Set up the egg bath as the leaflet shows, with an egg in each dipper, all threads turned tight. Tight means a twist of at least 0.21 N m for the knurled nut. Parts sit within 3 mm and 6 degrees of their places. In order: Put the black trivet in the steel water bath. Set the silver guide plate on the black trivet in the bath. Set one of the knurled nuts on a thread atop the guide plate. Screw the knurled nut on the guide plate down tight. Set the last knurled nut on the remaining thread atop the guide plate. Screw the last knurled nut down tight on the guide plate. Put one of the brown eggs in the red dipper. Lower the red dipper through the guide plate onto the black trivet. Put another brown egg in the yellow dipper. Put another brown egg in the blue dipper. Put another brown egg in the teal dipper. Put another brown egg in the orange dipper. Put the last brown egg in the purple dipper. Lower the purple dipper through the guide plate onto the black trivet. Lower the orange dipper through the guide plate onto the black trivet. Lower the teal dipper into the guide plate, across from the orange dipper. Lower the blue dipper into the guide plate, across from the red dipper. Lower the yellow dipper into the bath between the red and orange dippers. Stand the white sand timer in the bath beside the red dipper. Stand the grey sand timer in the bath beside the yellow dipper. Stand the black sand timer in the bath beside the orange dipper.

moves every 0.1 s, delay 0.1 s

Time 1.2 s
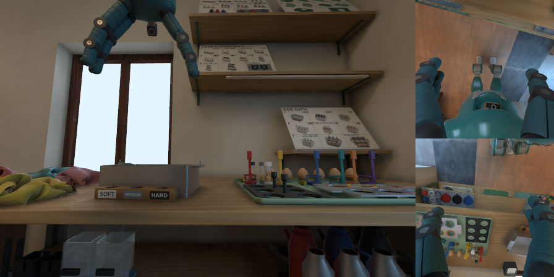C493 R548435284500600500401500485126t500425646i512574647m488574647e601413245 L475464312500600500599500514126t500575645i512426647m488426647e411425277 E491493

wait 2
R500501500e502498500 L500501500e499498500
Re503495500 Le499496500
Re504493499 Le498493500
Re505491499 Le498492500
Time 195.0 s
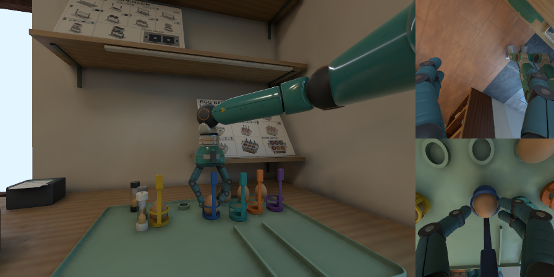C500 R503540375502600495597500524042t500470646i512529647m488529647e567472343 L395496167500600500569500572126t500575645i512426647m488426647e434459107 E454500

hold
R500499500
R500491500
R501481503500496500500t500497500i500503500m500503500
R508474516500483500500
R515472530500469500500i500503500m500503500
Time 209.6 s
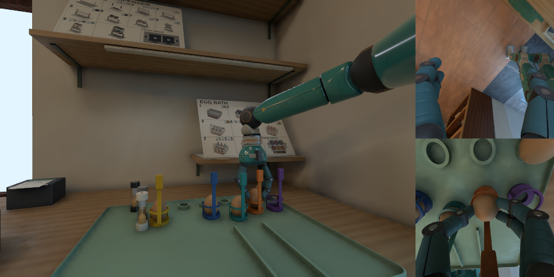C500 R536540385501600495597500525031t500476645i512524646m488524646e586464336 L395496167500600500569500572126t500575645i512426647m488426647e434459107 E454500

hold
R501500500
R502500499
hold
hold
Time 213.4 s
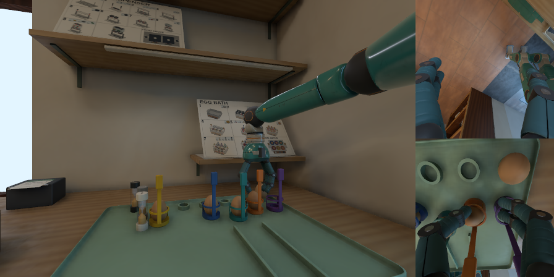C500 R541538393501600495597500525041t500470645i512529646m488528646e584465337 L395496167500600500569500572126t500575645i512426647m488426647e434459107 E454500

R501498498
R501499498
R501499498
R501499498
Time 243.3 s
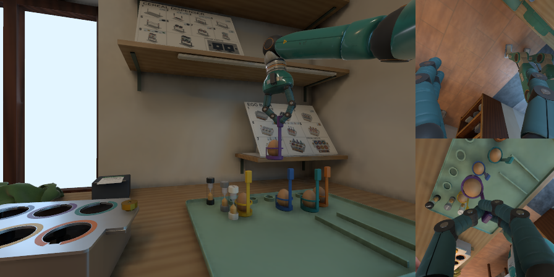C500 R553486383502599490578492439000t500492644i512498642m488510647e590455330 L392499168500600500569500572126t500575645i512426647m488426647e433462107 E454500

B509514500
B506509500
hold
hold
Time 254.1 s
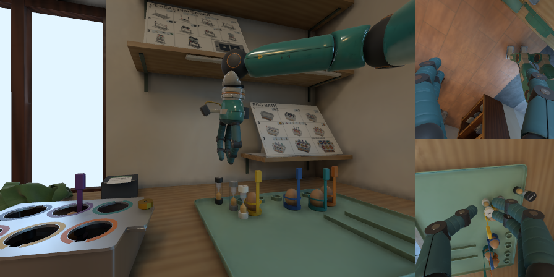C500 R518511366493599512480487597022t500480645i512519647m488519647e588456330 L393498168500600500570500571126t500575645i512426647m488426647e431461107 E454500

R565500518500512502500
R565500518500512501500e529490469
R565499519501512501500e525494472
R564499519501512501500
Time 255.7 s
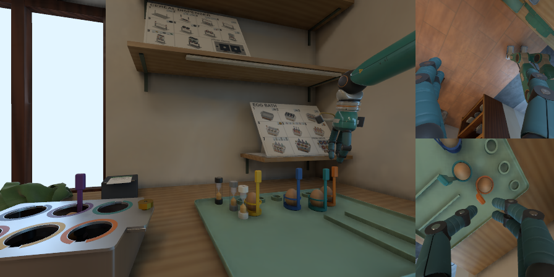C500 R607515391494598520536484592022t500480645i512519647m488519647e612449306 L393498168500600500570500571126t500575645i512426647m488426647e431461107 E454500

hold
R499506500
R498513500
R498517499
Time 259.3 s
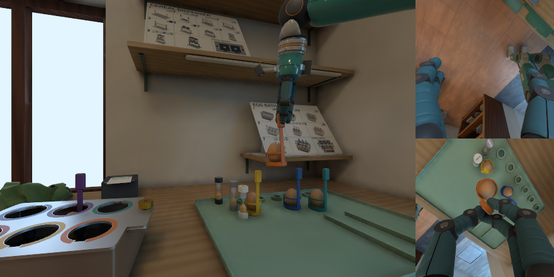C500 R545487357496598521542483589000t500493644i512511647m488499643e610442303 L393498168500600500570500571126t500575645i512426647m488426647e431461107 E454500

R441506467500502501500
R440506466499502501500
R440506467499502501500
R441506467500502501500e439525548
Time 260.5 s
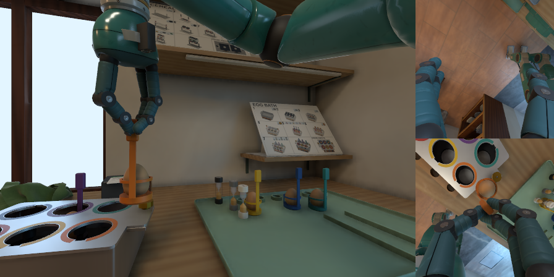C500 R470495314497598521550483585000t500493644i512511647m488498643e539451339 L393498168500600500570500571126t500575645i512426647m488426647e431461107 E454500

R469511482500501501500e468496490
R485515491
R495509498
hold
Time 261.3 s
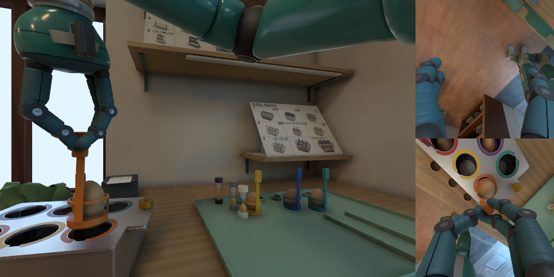C500 R458500308496598521551484585000t500493644i512511647m488498643e523450335 L393498168500600500570500571126t500575645i512426647m488426647e431461107 E454500

R499506499505500500500
R499509499504500500500
R500511499
R501508500
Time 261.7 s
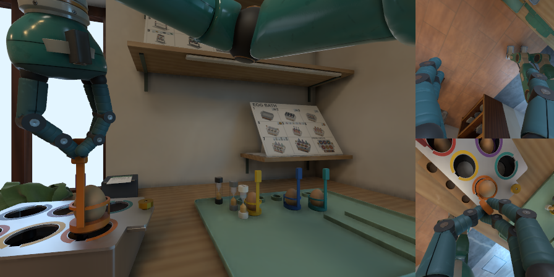C500 R458503308496597526551480584000t500493644i512511647m488498643e522451334 L393498168500600500570500571126t500575645i512426647m488426647e431461107 E454500

hold
hold
Rt500516492
R499500500
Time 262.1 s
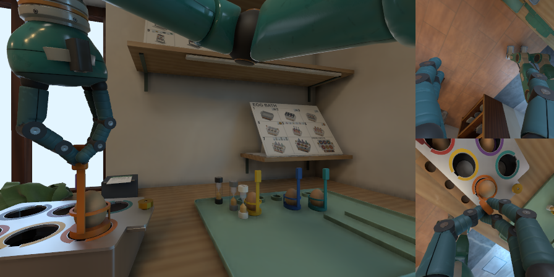C500 R458504308496597526551480584000t500493644i512511647m488498643e522452335 L393498168500600500570500571126t500575645i512426647m488426647e431461107 E454500

R499503500
R499505500
R500506500
R500506500
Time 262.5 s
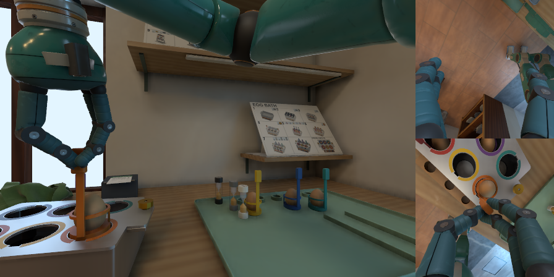C500 R457506308496597526551480584000t500492644i512511647m488498643e521452335 L393498168500600500570500571126t500575645i512426647m488426647e431461107 E454500

hold
hold
hold
R500508499
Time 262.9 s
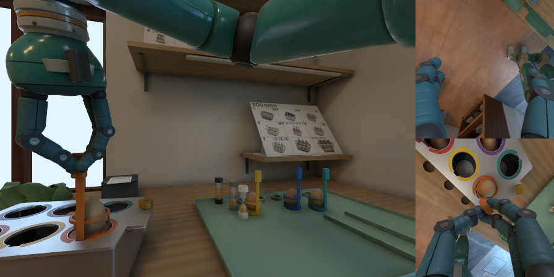C500 R457507308496597526551480584000t500492644i512511647m488498643e521453335 L393498168500600500570500571126t500575645i512426647m488426647e431461107 E454500

R501516499
R501520500
R500519500
R500518500
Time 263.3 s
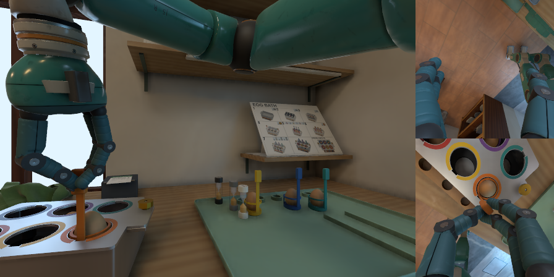C500 R458514308496597526551480584000t500492644i512511647m488498643e521456336 L393498168500600500570500571126t500575645i512426647m488426647e431461107 E454500

R500515500
R500512500
R500509499
R500505499
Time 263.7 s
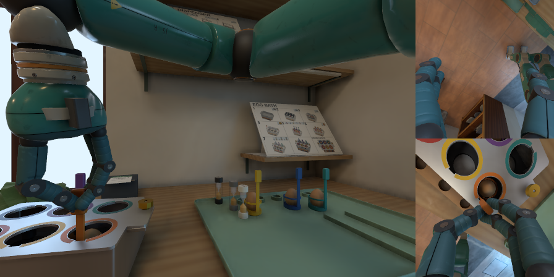C500 R458520308496597526551480583000t500492644i512510647m488498643e520460336 L393498168500600500570500571126t500575645i512426647m488426647e431461107 E454500

hold
hold
Ri500476487
R500500501501499500500t500514494i500479489m500494497
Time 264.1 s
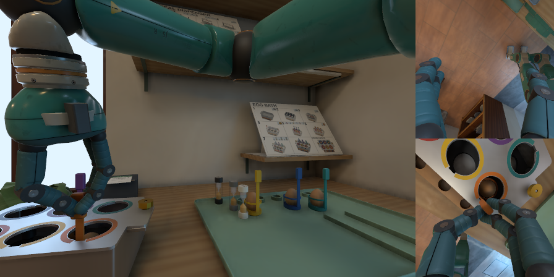C500 R458521308496597526551480583000t500492644i512510647m488498643e520461336 L393498168500600500570500571126t500575645i512426647m488426647e431461107 E454500

R500499501501497499500t500509496i500482491m500497498
R500499501500496499500t500506498i500485493m500499500
R500499501500497499500t500505498i500487494m500501500
Rt500503499i500491496m500501500
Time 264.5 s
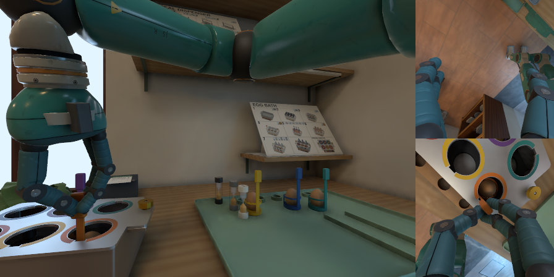C500 R457521308496596526547479585000t500491645i512510647m488499643e520460336 L393498168500600500570500571126t500575645i512426647m488426647e431461107 E454500

R500500500t500502500i500497499m500499500
Rt500500499i500501500m500500499
Rt500499500i500502500m500501500
Rt500497499i500503499m500503499
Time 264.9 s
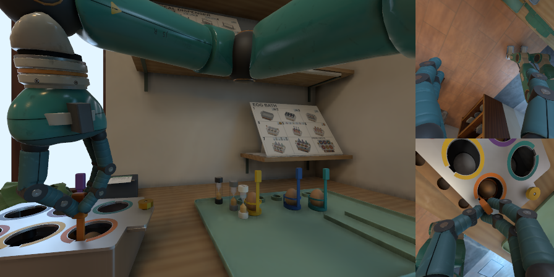C500 R458521308497596526547478586000t500491645i512513647m488500643e520460336 L393498168500600500570500571126t500575645i512426647m488426647e431461107 E454500

Rt500496500i500503499m500504500
Rt500493500i500504499m500511502
Rt500495501i500503500m500511503
Ri500501500m500510503
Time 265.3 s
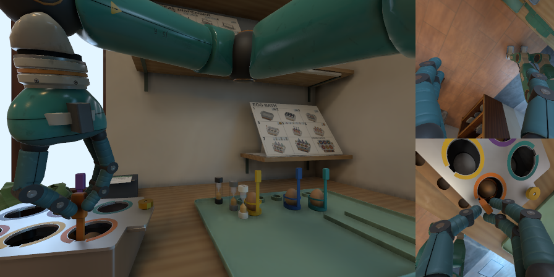C500 R458521308497596526547478586009t500485645i512516646m488506644e520460336 L393498168500600500570500571126t500575645i512426647m488426647e431461107 E454500

Ri500499500m500506502
Rm500504501
hold
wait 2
R500491500
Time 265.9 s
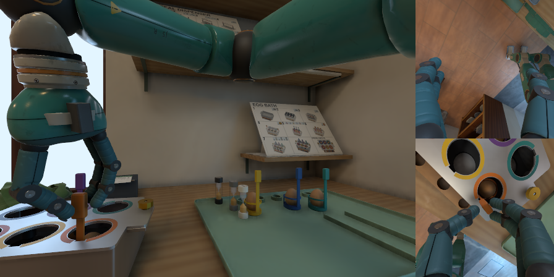C500 R458521308496596526547478586015t500483646i512516646m488515646e520460336 L393498168500600500570500571126t500575645i512426647m488426647e431461107 E454500

R503482502500501500500t500497500i500503500m500504500
R515479509499506500500e518485503
R530482517498511499500t500497500i500503500
R545489526498516499500
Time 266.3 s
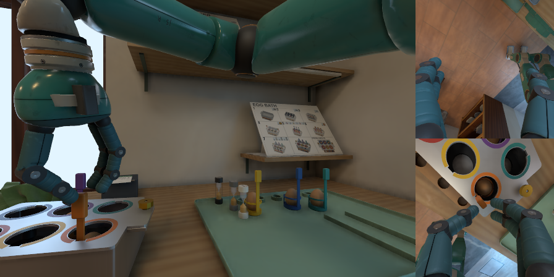C500 R460515309497597526550479584019t500481646i512517646m488517646e524457337 L393498168500600500570500571126t500575645i512426647m488426647e431461107 E454500

R554497532497520499500
R557501534497522498500
R558501533497522498500
R558501533497522499500
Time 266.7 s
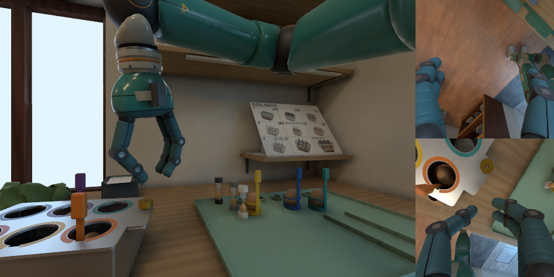C500 R482512322505597522571481568022t500480646i512519646m488519646e547455340 L393498168500600500570500571126t500575645i512426647m488426647e431461107 E454500

R558501534497522500500e564494487
R558501534497522500500
R557501533497522500500
R557501533497522500500
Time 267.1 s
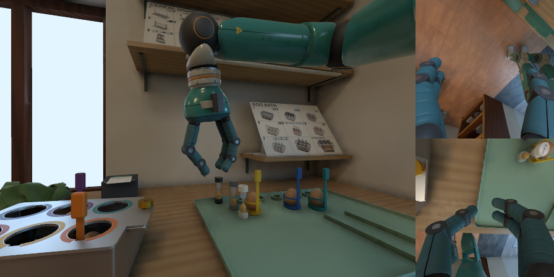C500 R507513336511598514589484543022t500480646i512519646m488519646e575454336 L393498168500600500570500571126t500575645i512426647m488426647e431461107 E454500

R557501533497521500500
R558501533497521500500
R558501534497522500500
R558501534498522501500
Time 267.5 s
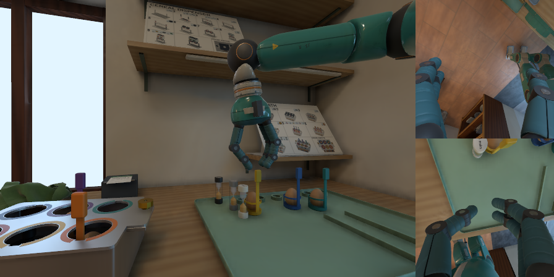C500 R532513350513599505598486513022t500480646i512519646m488519646e595452324 L393498168500600500570500571126t500575645i512426647m488426647e431461107 E454500

R558501533498522501500
R559501533498521501500
R558502533498521502500e512500488
R558501534499522502500e508502493
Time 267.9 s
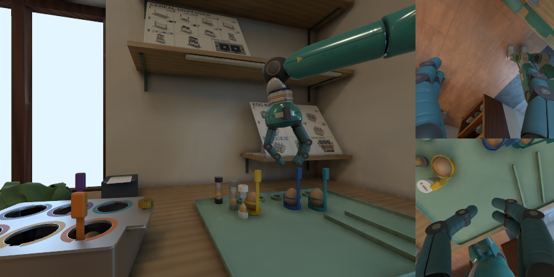C500 R557514364511599496597488481022t500480646i512519646m488519646e604450315 L393498168500600500570500571126t500575645i512426647m488426647e431461107 E454500

R557501533499521502500
R553501530499519501500
R546501525499517501500
R534501519500513501500
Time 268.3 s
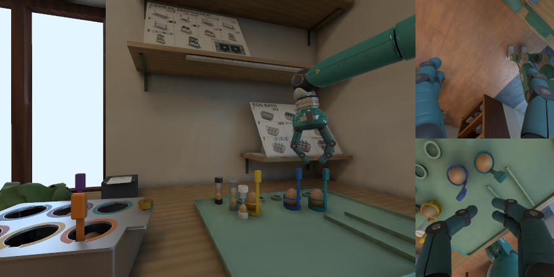C500 R581515378505599491587491452022t500480646i512519646m488519646e606451314 L393498168500600500570500571126t500575645i512426647m488426647e431461107 E454500

R522501513500508500500
R511500506500504500500
hold
hold
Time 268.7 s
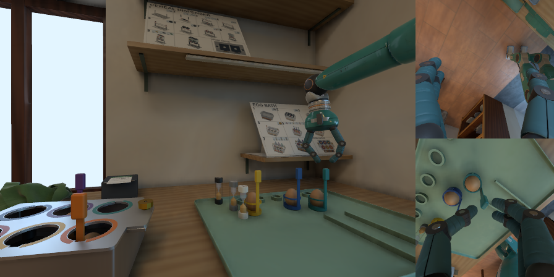C500 R592515384502599489580492441022t500480646i512519646m488519646e604452317 L393498168500600500570500571126t500575645i512426647m488426647e431461107 E454500

hold
hold
R499506500
R499512499
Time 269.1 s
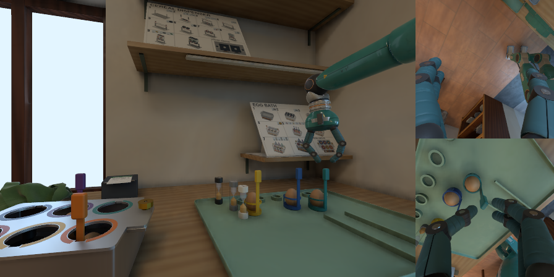C500 R592515384503599490580492440022t500480646i512519646m488519646e604452317 L393498168500600500570500571126t500575645i512426647m488426647e431461107 E454500

R500517499
R500518499t500505500i500496500m500496500
R500517500m500495500
R500514500t500505500i500496500
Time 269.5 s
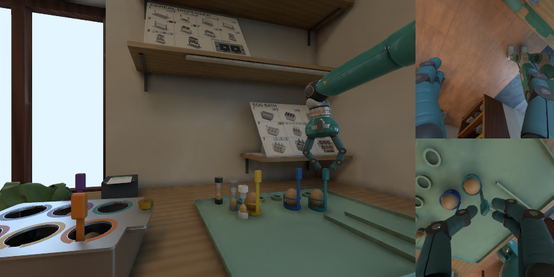C500 R591521384503599490580492440021t500481646i512518646m488519646e604452317 L393498168500600500570500571126t500575645i512426647m488426647e431461107 E454500

R500508500t500505500i500495500m500495500
Rt500505500m500495500
Rt500505500i500495500m500495500
Rt500505500i500495500m500495500
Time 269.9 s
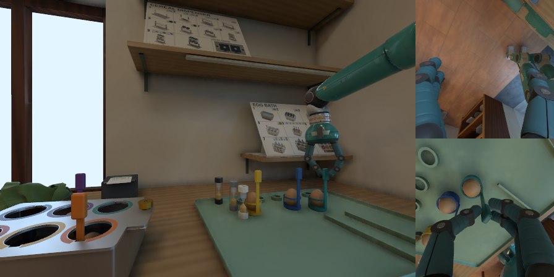C500 R591525384503599490580492440009t500487646i512513646m488513647e603453318 L393498168500600500570500571126t500575645i512426647m488426647e431461107 E454500

Rt500501500i500495500m500500499
Ri500495500m500500499
Ri500495500
Rt500510496i500495498m500492498
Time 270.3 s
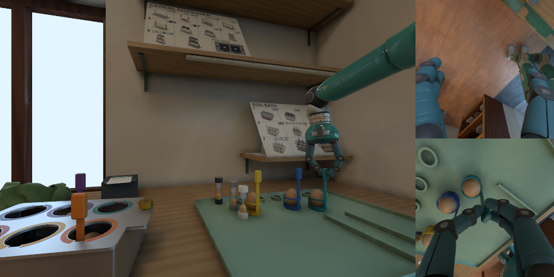C500 R591525384503599490580492440004t500489646i512508647m488512647e603453317 L393498168500600500570500571126t500575645i512426647m488426647e431461107 E454500

R500498500t500518491i500490494m500485494
R500491500t500524487i500486492m500480492
R500481500t500521488m500480491
R499467500i500491495m500479491
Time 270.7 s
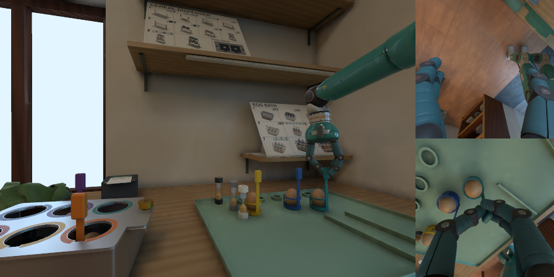C500 R592524383503599490580491440000t500494644i512501643m488512647e603453317 L393498168500600500570500571126t500575645i512426647m488426647e431461107 E454500

R499454500t500519489m500478490
R498444500500499500500
R494439499500497500500
R482441496500490500500
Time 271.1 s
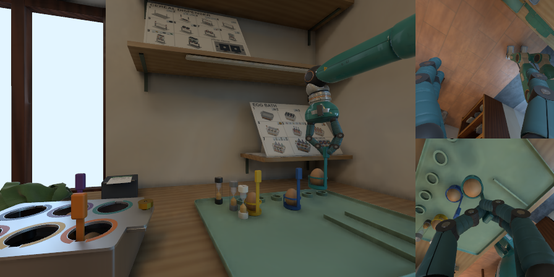C500 R591505383503599490580492441000t500494644i512500643m488512647e604451316 L393498168500600500570500571126t500575645i512426647m488426647e431461107 E454500

R468449492499481499500
R452466488499471499500
R441484485500465500500
R437496483499462500500
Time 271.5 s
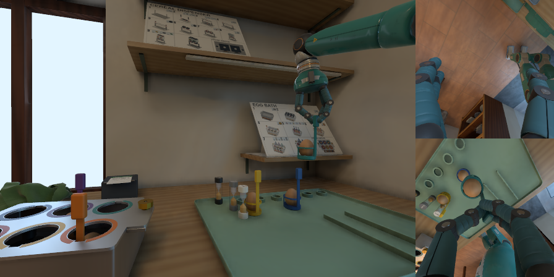C500 R579484380506599491593492464000t500494644i512500643m488512647e600450319 L393498168500600500570500571126t500575645i512426647m488426647e431461107 E454500

R436502482499461500500
R436505482499461501500
R436506482499461501500
R436506482499461501500
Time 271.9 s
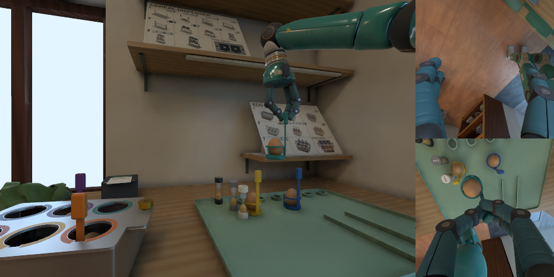C500 R552484373510599496597491520000t500494644i512500643m488512647e594451324 L393498168500600500570500571126t500575645i512426647m488426647e431461107 E454500

R436505482499461501500e468502519
R437505482499462500500e465501518
R436505482500462500500
R436505482500461501500
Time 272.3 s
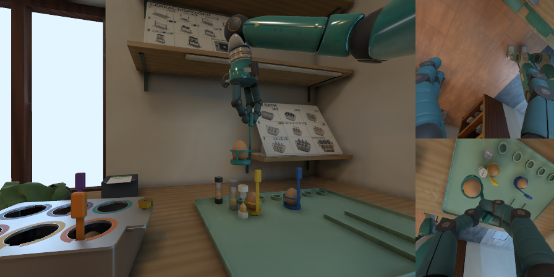C500 R524486365511599502570491571000t500494644i512500643m488512647e581452333 L393498168500600500570500571126t500575645i512426647m488426647e431461107 E454500

R437505482499461501500
R437505482499462501500t500518490m500478489e455497510
R437505482500462501500e454491505
R438505482500461500500e453493502
